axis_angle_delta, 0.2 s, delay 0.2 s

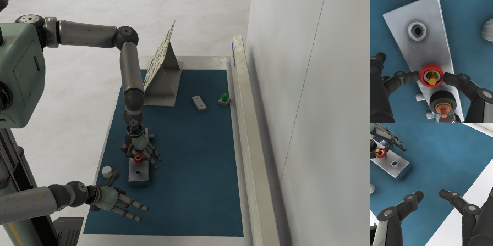R 451 -239 1041, 50 50 -70, 71 -71 0, 27, tips 0 -23 145, 23 102 130, 0 21 147, -23 98 134. L 456 27 952, 0 1 -100, -96 27 1, 36, tips 0 28 129, 23 -82 143, 0 -26 130, -23 -82 143. Base. Camera 687 -1052 2095, -3 75 -66, 100 2 -1

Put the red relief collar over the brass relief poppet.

right position: 0.0 0.0 0.0; thumb: 0.0 -0.1 0.0; index: 0.0 0.0 0.0; middle: 0.0 0.0 -0.1; ring: 0.0 0.4 -0.4
left position: 0.0 0.0 -1.1; gripper: 2.1; thumb: 0.0 -0.3 -0.1; index: 0.0 0.0 0.0; middle: 0.0 0.5 -0.1; ring: 0.0 0.0 0.0
base: 0.0 0.0 0.0
